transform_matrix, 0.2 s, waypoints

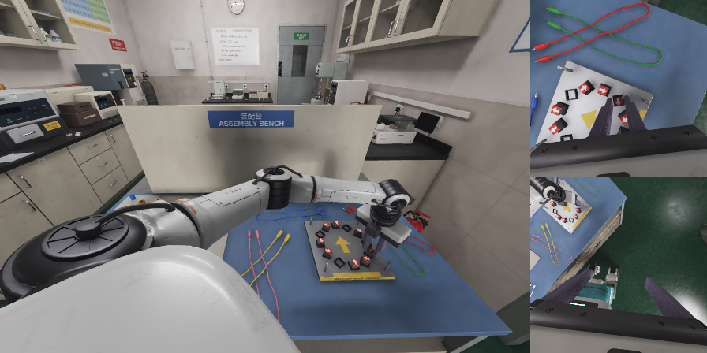R 335 -163 524, 0 0 -100, 0 -100 0, 128. L 637 164 49, 20 -2 -98, -9 -100 0, 27. Base. Head 54 32. Camera 123 72 575, 50 68 -53, 81 -59 0
right matrix: 1.000 0.000 0.000 0.335 0.000 -1.000 0.000 -0.163 0.000 0.000 -1.000 0.524; gripper: 0.128
left matrix: 0.975 -0.092 0.200 0.637 -0.090 -0.996 -0.022 0.164 0.201 0.004 -0.980 0.049; gripper: 0.027
base: 0.000 0.000 0.000
head: 0.938 0.558

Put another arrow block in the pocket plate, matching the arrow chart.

left matrix: 0.977 -0.075 0.200 0.630 -0.073 -0.997 -0.019 0.171 0.201 0.004 -0.980 0.072; gripper: 0.033
